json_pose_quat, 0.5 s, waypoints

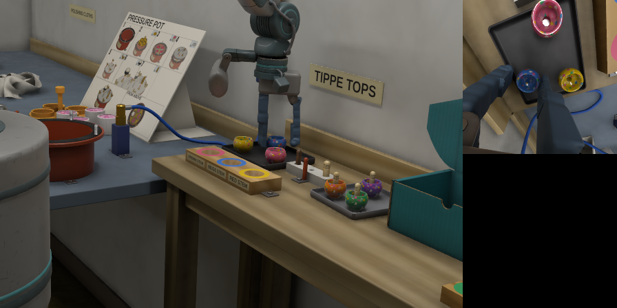R 724 -83 29, -1 0 -100, -57 82 1, 48. Camera -554 -955 442, 77 58 -28, 61 -79 5
{"arm": {"position": [0.724, -0.083, 0.029], "rotation": [0.002, 0.300, -0.954, -0.002], "gripper": 0.048}}

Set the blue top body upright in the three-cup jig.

{"arm": {"position": [0.723, -0.082, 0.029], "gripper": 0.034}}
